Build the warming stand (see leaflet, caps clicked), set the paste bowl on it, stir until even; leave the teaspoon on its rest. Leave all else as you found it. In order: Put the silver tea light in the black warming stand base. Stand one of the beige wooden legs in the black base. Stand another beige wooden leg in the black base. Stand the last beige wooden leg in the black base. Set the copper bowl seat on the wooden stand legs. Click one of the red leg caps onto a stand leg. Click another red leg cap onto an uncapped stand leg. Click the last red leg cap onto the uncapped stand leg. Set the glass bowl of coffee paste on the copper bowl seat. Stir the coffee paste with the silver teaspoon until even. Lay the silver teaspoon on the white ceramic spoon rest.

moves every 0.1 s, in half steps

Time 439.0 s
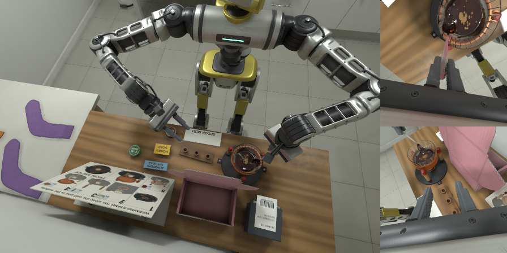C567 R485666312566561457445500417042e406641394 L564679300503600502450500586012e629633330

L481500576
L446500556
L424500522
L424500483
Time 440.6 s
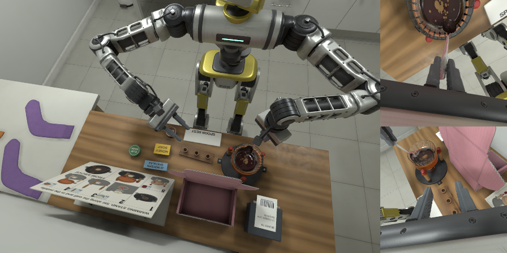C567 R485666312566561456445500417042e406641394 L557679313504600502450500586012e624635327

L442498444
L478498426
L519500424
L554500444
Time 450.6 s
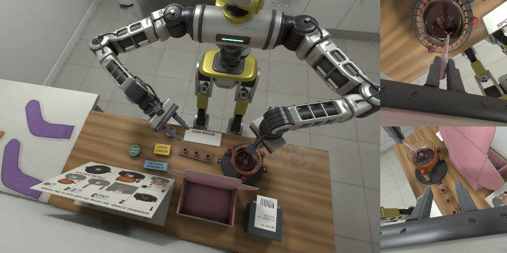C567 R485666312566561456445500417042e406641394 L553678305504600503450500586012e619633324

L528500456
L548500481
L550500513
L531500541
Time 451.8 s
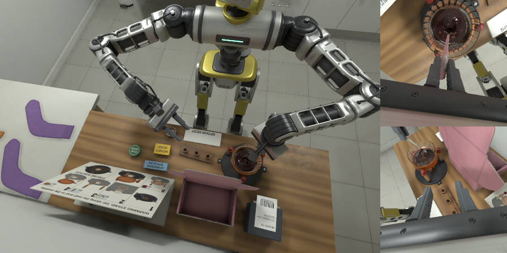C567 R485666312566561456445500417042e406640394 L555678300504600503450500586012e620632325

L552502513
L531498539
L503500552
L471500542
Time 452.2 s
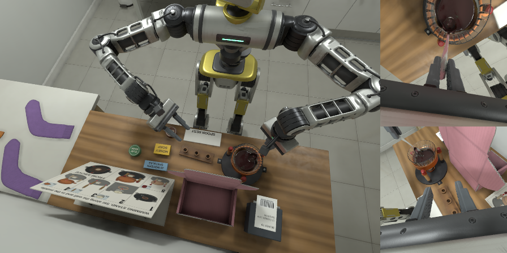C567 R485666312566561456445500417042e406641394 L562678305504600502450500586012e627632329

L449500520
L450500487
L467500459
L499500448
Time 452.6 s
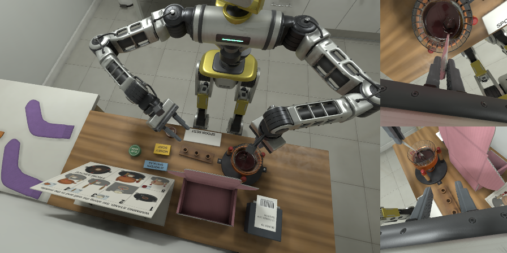C567 R485666312566561456445500417042e406641394 L553678305504600503450500586012e619632324

L528500456
L548500483
L552500513
L531500539
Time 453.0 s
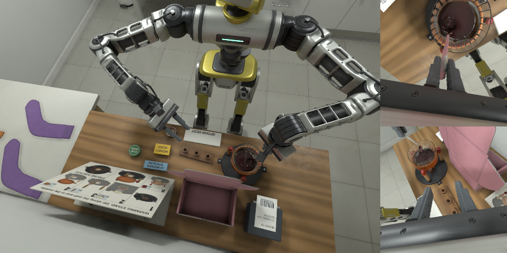C567 R485666312566561456445500417042e406641394 L561678301504600502450500586012e625632328

L503500552
L471500542
L453500523
L465500510
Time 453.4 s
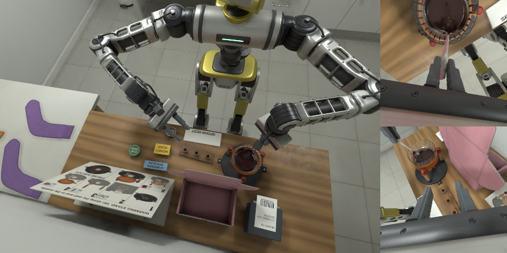C567 R485666312566561456445500417042e406641394 L557678310504600502450500586012e624633327

L487500503
hold
hold
L494502474
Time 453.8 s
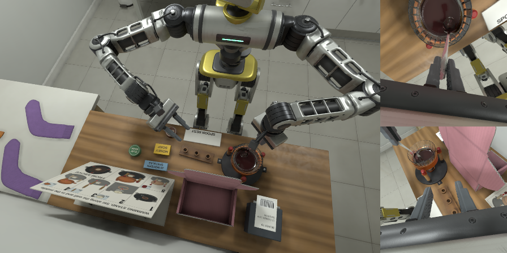C567 R485666312566561456445500417042e406641394 L555678310504600502450500586012e622633326

L494504449
L515508450
L541508467
L552504499
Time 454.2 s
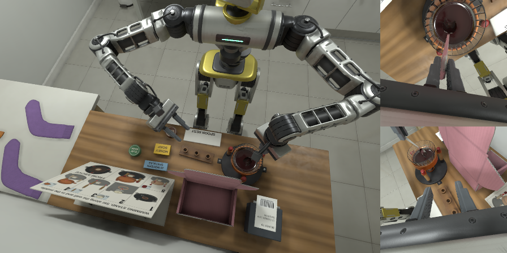C567 R485666312566561456445500417042e406641394 L558680301504600503450500586012e623633326

L544500528
L517498548
L485498552
L459500531
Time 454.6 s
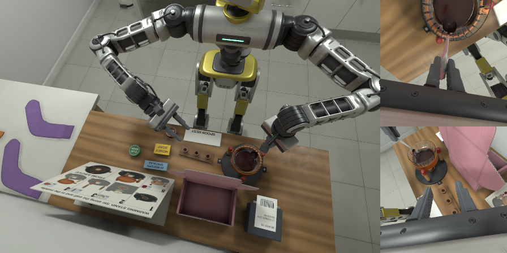C567 R485666312566561456445500417042e406641394 L562680309504600502450500586012e628634330

L448500503
L458500471
L477500453
L492500465
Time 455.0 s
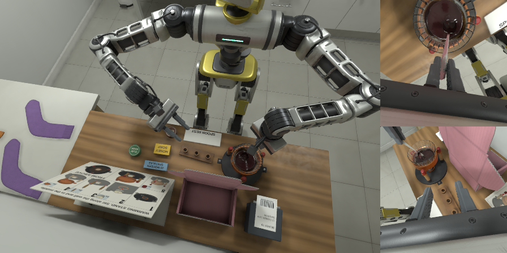C567 R485666312566561456445500417042e406641394 L554680306504600503450500586012e620634325

L497500487
hold
hold
L513492505496500507500
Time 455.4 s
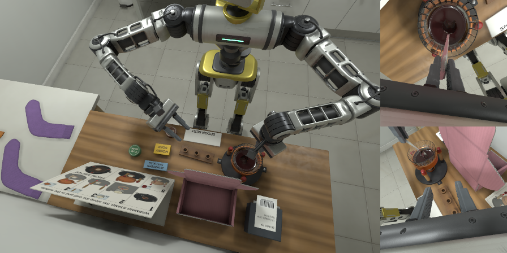C567 R485666312566561456445500417042e406641394 L554680303504600502450500586012e619634325

L526486513492500515500
L536478522486500523500
L536474528482500529500
L519476532481500532500
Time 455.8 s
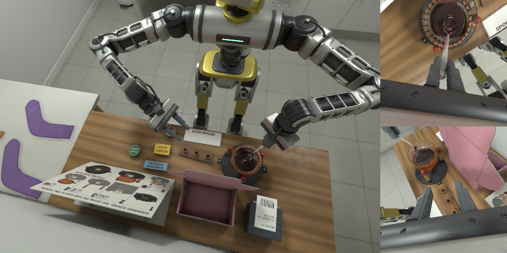C567 R485666312566561457445500417042e406641394 L559676306491599494450501586012e634634334

L493482535484502531500
L461492540486508530500
L436502541489514528500
L421512542490518524500e486512488
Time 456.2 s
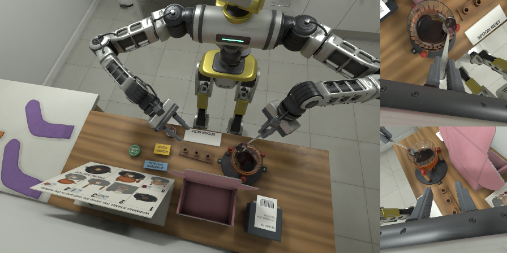C567 R485666312566561456445500417042e406641394 L556673314469594484453500588012e641635341

L413516540491520520500e470514472
L411520541493522519500
L413522540493522519500
L418528537493522519500
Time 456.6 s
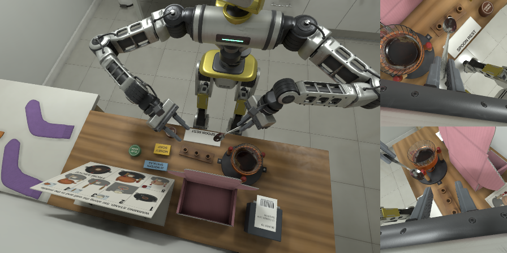C567 R485666312566561456445500417042e406641394 L537677323453587484467499594012e633640334

L424540532495522519500
L434556524495520519500
L446570519495518519500
L457580514497516520500
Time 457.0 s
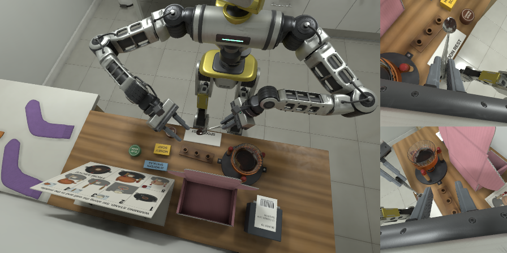C567 R485666312566561456445500417042e406641394 L520689330438578490484500599012e627651332

L465584508497514520500e493550519
L467586506497514518500
L469582507498514516500
L476568506498512514500
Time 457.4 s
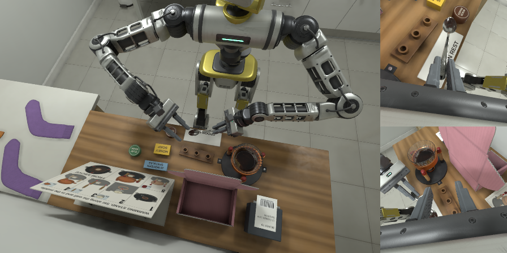C567 R485666312566561456445500417042e406641394 L514704332428569496493499600012e625662336

L482550506497508512500
L491528502499504506500
hold
hold
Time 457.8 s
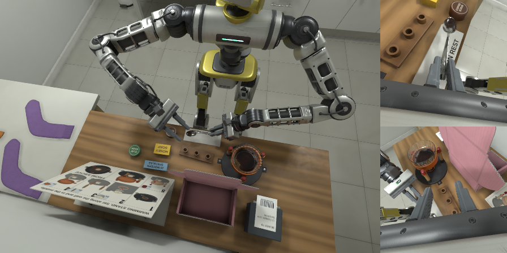C567 R485666312566561456445500417042e406641394 L510713333423564499499500600012e623665337

L500498500
hold
hold
L498516501
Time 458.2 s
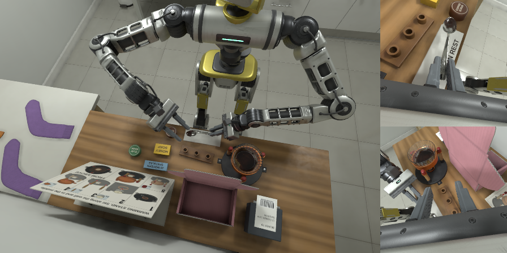C567 R485666312566561456445500417042e406641394 L510713333424564499498500600012e623665337

L498534501
L498542501
L500536500
L500528500
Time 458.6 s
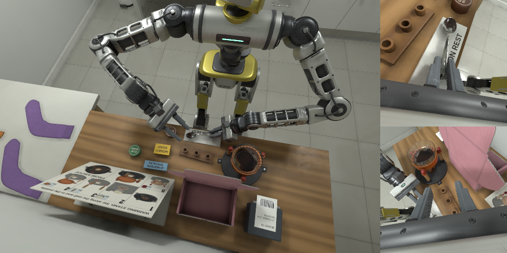C567 R485666312566561456445500417042e406641394 L510720333424564499499500600012e622669338

L500518500e496502499
L500510500e499498498
L502506500
hold
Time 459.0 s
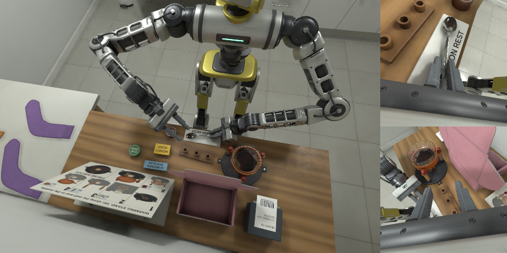C567 R485666312566561456445500417042e406640394 L510722333423564499499500600012e622669338

hold
L500500500500500500500
hold
hold
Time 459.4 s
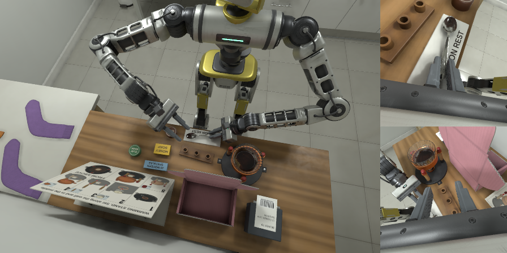C567 R485666312566561456445500417042e406640394 L510722333423564499499500600012e622669338

hold
L500500500500500500540
L500500500500500500540
L500500500500500500540
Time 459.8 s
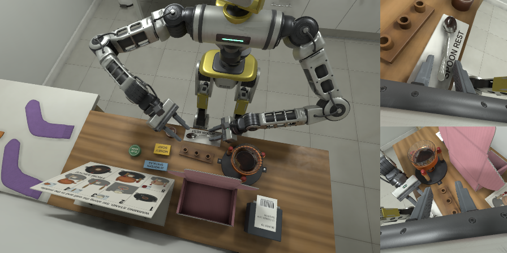C567 R485666312566561456445500417042e406640394 L510722333423564499499500600036e622669338

L500500500500500500519
hold
hold
L500494500
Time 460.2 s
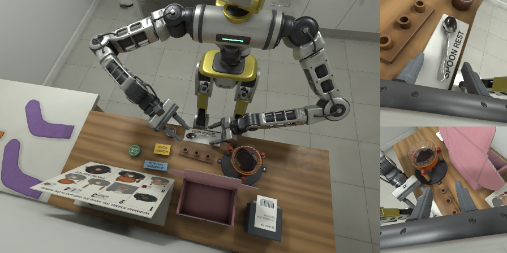C567 R485666312566561456445500417042e406640394 L510723333423564499499500600070e622669338

L500480500500500498500
L502464500501500494500
L504448499500500485500
L504434499500500475500
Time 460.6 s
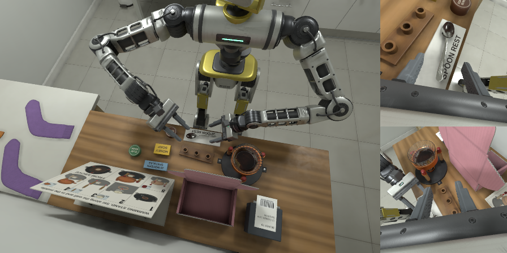C567 R485666312566561456445500417042e406640394 L510717333425566499499500600070e622666336

L504420499500500467500
L506420501501500465500e458440448
L506434501501500471500
L504458501501500480500
